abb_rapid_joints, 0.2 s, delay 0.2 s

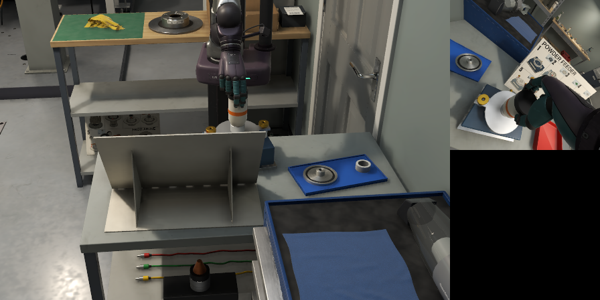R joints -7 21 -1 88 4 35 -6, 625 84 216, 0 -1 -100, 99 17 -1, 48, tips 15 16 125, 24 79 126, 6 79 125, -10 40 63, -21 39 58. Torso joints 645. Base. Camera 2093 168 958, -84 -7 -53, -8 100 0
MoveAbsJ [-6.8,21.1,-0.8,87.6,4.1,34.7,-6.4], vmax, fine, tool0;
g_MoveTo 48.2;
Set_thumb [15.1,15.5,124.5];
Set_index [23.9,78.7,125.6];
Set_middle [5.9,78.6,125.3];
Set_ring [-9.9,40.2,63.1];
Set_little [-21.0,39.1,57.7];
Set_torso [644.6];
Set_base [0.0,0.0,0.0];

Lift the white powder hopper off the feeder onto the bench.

MoveAbsJ [-6.8,20.0,-0.9,85.2,3.9,38.1,-6.2], vmax, fine, tool0;
g_MoveTo 32.9;
Set_thumb [18.1,51.0,113.6];
Set_index [22.0,58.8,121.6];
Set_middle [5.9,59.7,119.4];
Set_ring [-9.8,40.2,58.3];
Set_little [-20.7,39.2,53.9];
Set_base [0.0,-0.3,0.0];
